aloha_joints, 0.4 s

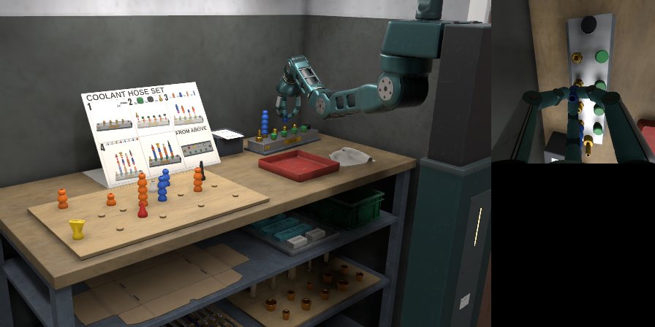R joints 16 66 55 -10 -68 -169, 731 -219 115, 19 -10 -98, -86 47 -22, 13, tips 0 -15 151, 13 7 152, -13 7 152. Torso joints 558. Base. Camera -679 1184 548, 73 -62 -31, -64 -77 2
[0.287, 1.144, 0.952, -0.182, -1.193, -2.942, 0.09, 0.000, -0.015, 0.151, 0.013, 0.007, 0.152, -0.013, 0.007, 0.152, 0.558, 0.000, 0.000, 0.000]

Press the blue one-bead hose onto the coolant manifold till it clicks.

[0.286, 1.104, 0.944, -0.187, -1.145, -2.931, 0.15, 0.000, 0.009, 0.137, -0.021, -0.010, 0.124, 0.021, -0.011, 0.125, 0.558, 0.000, 0.000, 0.000]
